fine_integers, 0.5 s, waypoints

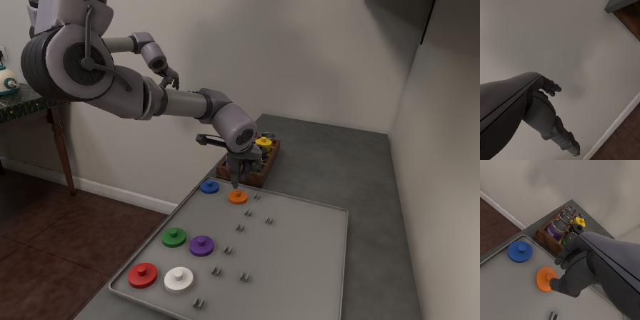R 259 -296 67, 0 0 -100, 87 50 0, 27, tips 15 25 124, 22 68 125, 5 68 125, -11 40 66, -27 38 59. L 454 349 131, 1 45 -89, -96 -26 -14, 96, tips 15 12 123, 26 -105 124, 5 -106 125, -16 -106 122, -40 -102 103. Base. Camera -246 -786 503, 64 61 -47, 71 -70 5
25860,-29600,6738,15723,27188,-1,2735,1515,2548,12396,2234,6790,12522,500,6776,12534,-1130,4003,6608,-2708,3776,5923,45388,34862,13084,-21932,16301,3828,9600,1504,1197,12309,2592,-10542,12444,500,-10619,12530,-1612,-10633,12168,-3972,-10202,10319,0,0,0

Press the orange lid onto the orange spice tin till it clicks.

25809,-29616,5520,15714,27188,-23,2745,1527,2609,12398,2216,6798,12520,500,6693,12533,-1132,4003,6618,-2716,3790,5905,45437,34919,13094,-21928,16298,3828,9600,1500,1196,12309,2592,-10541,12444,500,-10617,12530,-1612,-10633,12168,-3972,-10201,10319,-12,-5,0
